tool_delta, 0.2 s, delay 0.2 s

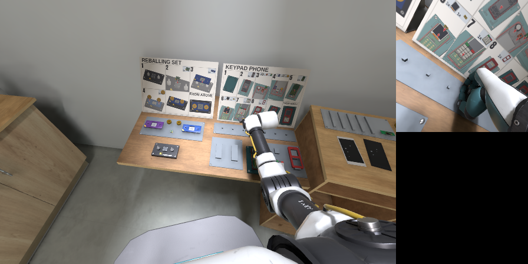R 283 703 573, -1 100 0, 14 0 99, 0, tips 17 38 105, 19 50 107, 7 44 68, -10 41 61, -21 40 55. Base. Camera 701, 0 78 63, 100 0 0

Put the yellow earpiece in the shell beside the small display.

R501501498t500503499i500498499m500501498r500501498l500500499
